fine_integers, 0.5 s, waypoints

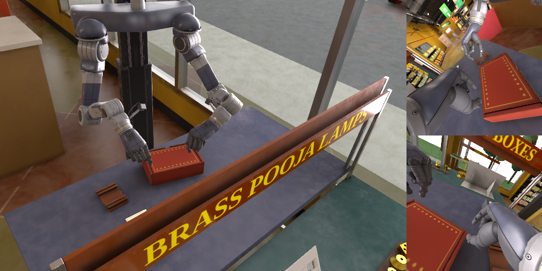R 523 -107 123, 21 30 -93, 96 12 25, 15, tips 15 25 124, 15 68 125, 6 43 74, -10 40 66, -22 39 59. L 525 85 130, 5 -23 -97, -20 95 -23, 13, tips 15 -27 124, 16 -66 125, 6 -43 74, -10 -40 66, -21 -39 60. Base. Camera 1448 -331 963, -72 35 -60, 39 92 7
52302,-10661,12310,-19781,-23183,-5809,1514,1470,2537,12447,1517,6755,12526,614,4347,7376,-958,3999,6590,-2168,3940,5907,52451,8493,12986,-3240,30796,-3598,1294,1497,-2667,12374,1566,-6589,12490,587,-4332,7371,-997,-4047,6585,-2098,-3872,5954,0,0,0

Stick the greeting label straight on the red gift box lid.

61782,-17428,13275,-19624,-25152,-9216,1243,1530,2734,12456,1480,6673,12533,618,4340,7438,-978,3998,6648,-2068,3940,6007,52433,8496,12930,-3229,30818,-3583,1377,1497,-2667,12474,1491,-6764,12510,587,-4332,7471,-997,-3947,6585,-2097,-3972,5954,7,1,0
